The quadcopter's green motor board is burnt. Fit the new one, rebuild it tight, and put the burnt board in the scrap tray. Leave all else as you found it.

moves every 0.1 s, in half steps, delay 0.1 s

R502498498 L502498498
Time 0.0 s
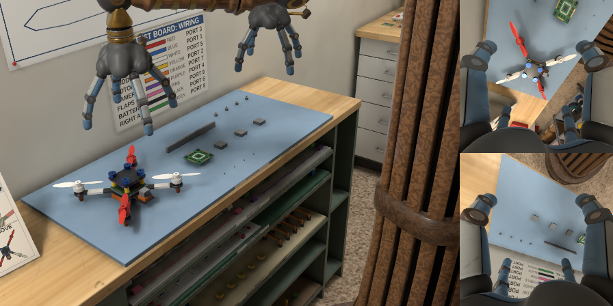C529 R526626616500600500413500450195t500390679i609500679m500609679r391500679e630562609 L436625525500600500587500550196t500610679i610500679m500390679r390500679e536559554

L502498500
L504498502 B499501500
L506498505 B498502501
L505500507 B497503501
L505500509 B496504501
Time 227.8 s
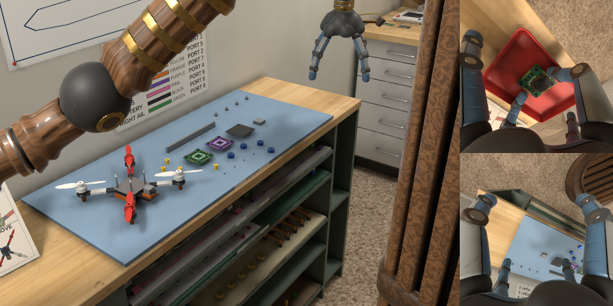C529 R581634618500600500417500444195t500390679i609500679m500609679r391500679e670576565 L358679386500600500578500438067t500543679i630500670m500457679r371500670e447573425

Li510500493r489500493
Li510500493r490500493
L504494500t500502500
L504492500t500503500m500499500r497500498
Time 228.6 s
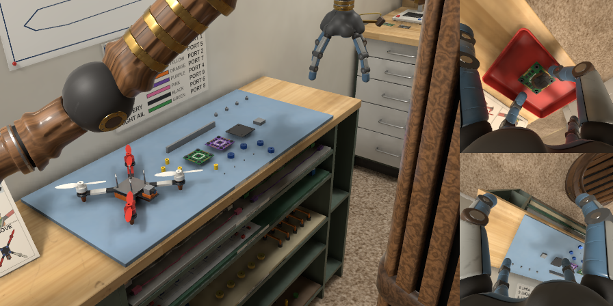C529 R581634618500600500417500444195t500390679i609500679m500609679r391500679e670576565 L358675386500600500578500438072t500547679i640500663m500455679r360500663e448574427

L509446511t500503500i505500496m500495500r495500496
L520456526t500504500
L534472545r498500498
L544482566i501500499
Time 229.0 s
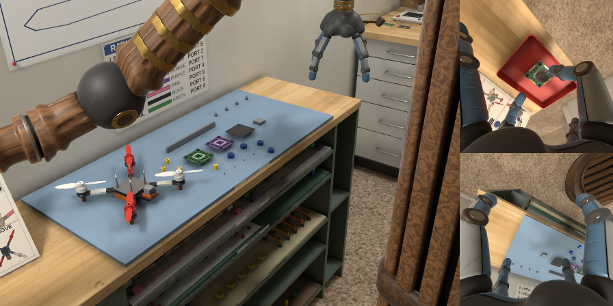C529 R581634618500600500417500444195t500390679i609500679m500609679r391500679e670576565 L360665389500600500578501438079t500549679i645500658m500451679r356500659e451577435

L553490579
L556490584r497500497
L558490586e565536554
L558492588
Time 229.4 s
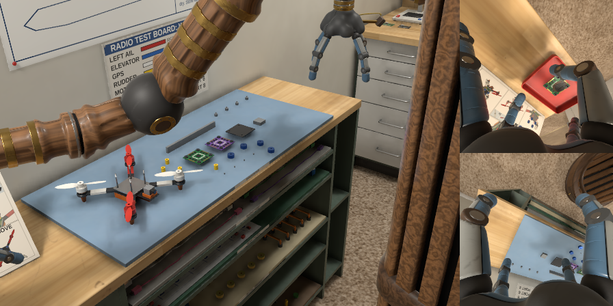C529 R581635619500600500417500444195t500390679i609500679m500609679r391500679e670576565 L373662409499600500578500438080t500550679i645500659m500450679r357500660e469589451

L558492588i502500498
L560492588r496500496
L558490588
L558492588
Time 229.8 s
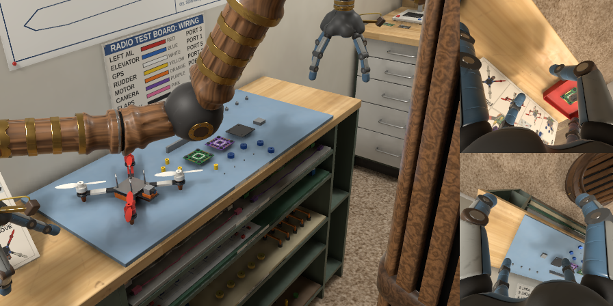C529 R581635619500600500417500444195t500390679i609500679m500609679r391500679e670576565 L384660426499600500578500438080t500550679i644500659m500450679r357500660e482595456

L558492588e563520518
L558492588
L558492588
L558492586
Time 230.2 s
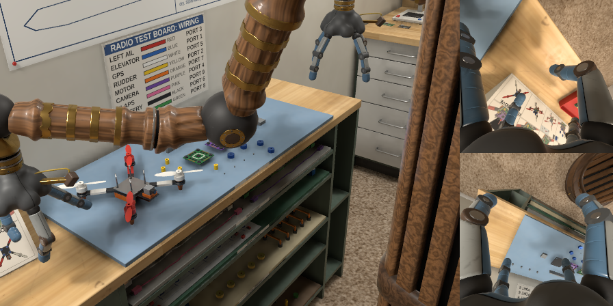C529 R581635619500600500417500444195t500390679i609500679m500609679r391500679e670576565 L396658445499600500578501438080t500550679i644500659m500450679r357500660e497600458

L558492586
L558492586
L556494588e538508500
L558496588
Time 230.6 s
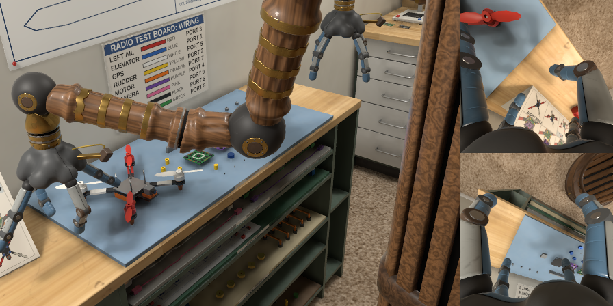C529 R581635619500600500417500444195t500390679i609500679m500609679r391500679e670576565 L408656464499600500578501438080t500550679i644500659m500450679r357500660e510605455

L558498588
L558498586
L558500586
L558502588
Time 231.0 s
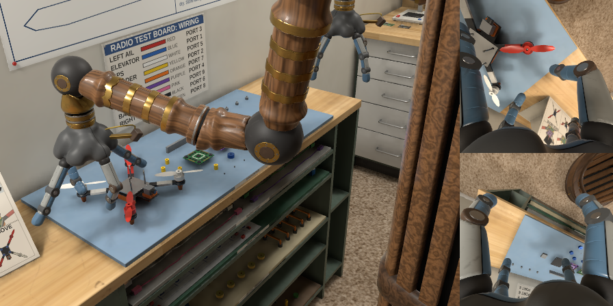C529 R581635619500600500417500444195t500390679i609500679m500609679r391500679e670576565 L421655483499600500578501438080t500550679i644500659m500450679r357500660e518607452

L556502588
L556500588502504498500e518496522
L558500586502512498500
L558500586500522498500
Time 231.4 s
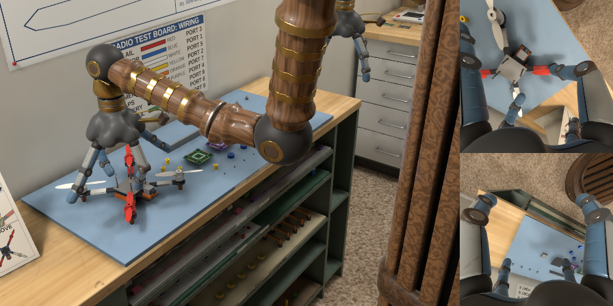C529 R581635619500600500417500444195t500390679i609500679m500609679r391500679e670576565 L433656502499600500577501436080t500550679i644500659m500450679r357500660e522607452

L556500584500536498500
L554498585502548498500
L554500583502562498500
L556498584502574500500
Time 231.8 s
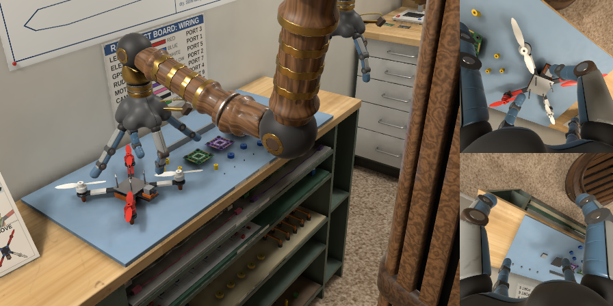C529 R581635619500600500417500444195t500390679i609500679m500609679r391500679e670576565 L447656524500600500548500412080t500550679i644500659m500450679r357500660e525606457

L556498584502580500500
L554498583500582500500
L554500583500582500500e509486549
L556498586502580498500
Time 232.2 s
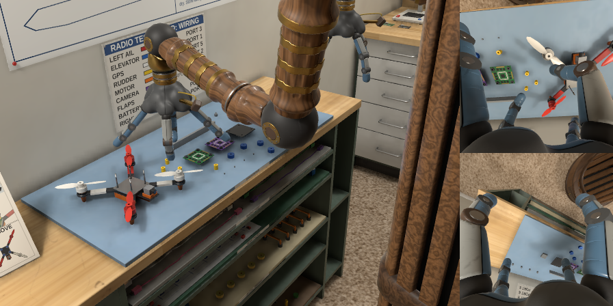C529 R581635619500600500417500444195t500390679i609500679m500609679r391500679e670576565 L458656540500600499495499400080t500550679i644500659m500450679r357500660e526604462

L553504579502570498500
L546516571502558500500
L535528553502544500500
L523536532502530500500
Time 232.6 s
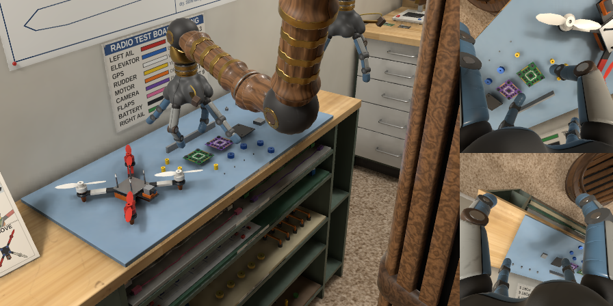C529 R581635619500600500417500444195t500390679i609500679m500609679r391500679e670576565 L469659558500600499447500415081t500550679i644500659m500450679r357500660e527601471

L511534515502516500500
L506524505502506500500
L502512500
hold
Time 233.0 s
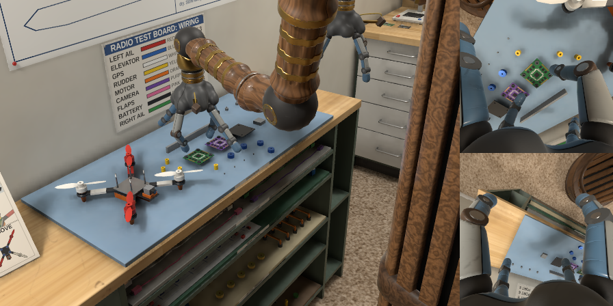C529 R581635619500600500417500444195t500390679i609500679m500609679r391500679e670576565 L472665562500600499438500422081t500550679i644500659m500450679r357500660e527600473

hold
hold
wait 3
L496500496
L497500494
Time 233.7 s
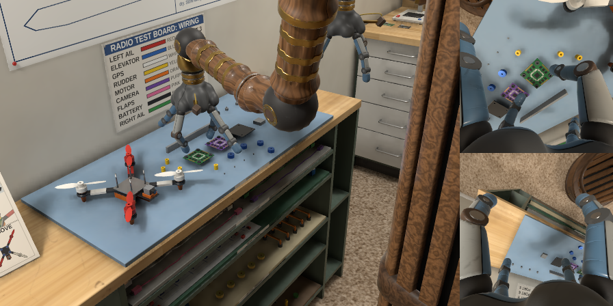C529 R581635619500600500417500444195t500390679i609500679m500609679r391500679e670576565 L472665562500600500438500421081t500550679i644500659m500450679r357500660e527601473

hold
hold
hold
L498504498
L498512498500502500500
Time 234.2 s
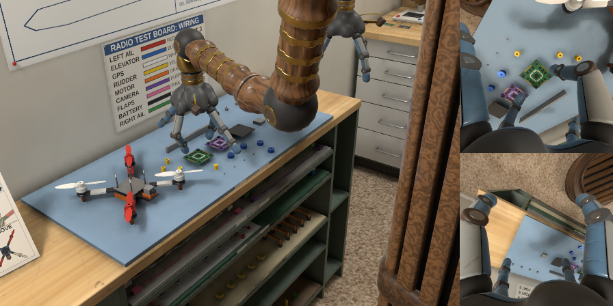C529 R581635619500600500417500444195t500390679i609500679m500609679r391500679e670576565 L471666561500600500438500421081t500550679i644500659m500450679r357500660e527601473

L500524496
L500532496502502500500
L500536496
L500534496
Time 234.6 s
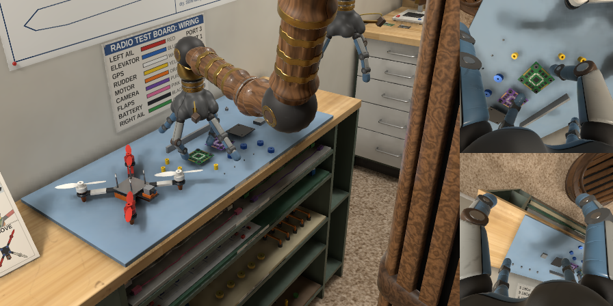C529 R581635619500600500417500444195t500390679i609500679m500609679r391500679e670576565 L471672561500600500437500422081t500550679i644500659m500450679r357500660e527601472

L500526496
L500516498
L500506498500500500500
hold
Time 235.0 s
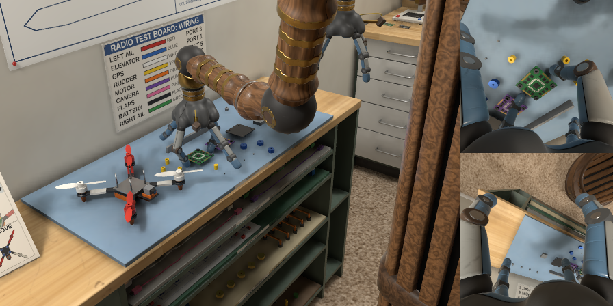C529 R581635619500600500417500444195t500390679i609500679m500609679r391500679e670576565 L471677561500600500437500422081t500550679i644500659m500450679r357500660e526601472

hold
Lt500497500i502500498m500504500r497500498
Lt500491500m500510500
Lt500497499m500503499
Lt500495499i500500499m500507498r503500502
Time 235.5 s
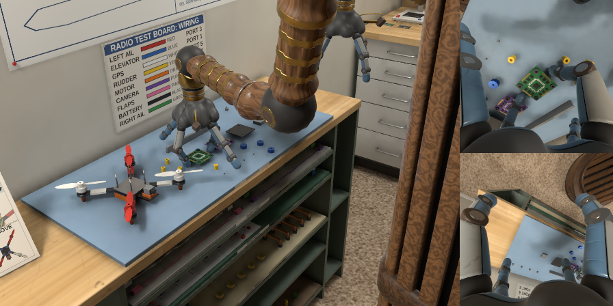C529 R581635619500600500417500444195t500390679i609500679m500609679r391500679e670576565 L471677561500600500437500422070t500544679i643500660m500455679r355500658e526601472

Lt500497500i503500497m500503500r499500499
Lm500504500r499500499
Lt500499501m500504501
Lt500498499i504500497m500503499r500500501
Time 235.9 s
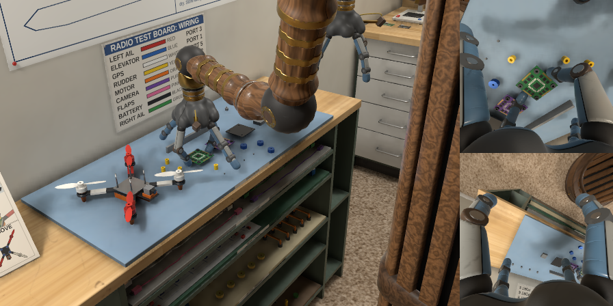C529 R581635619500600500417500444195t500390679i609500679m500609679r391500679e670576565 L471677561500600500437500422064t500542679i642500661m500458679r355500658e526601472

Lt500497498i500499500m500505498r505500505
Lt500494498i497500502m500506498r507500506
Li495500504r508500506
Li494500505r505500504
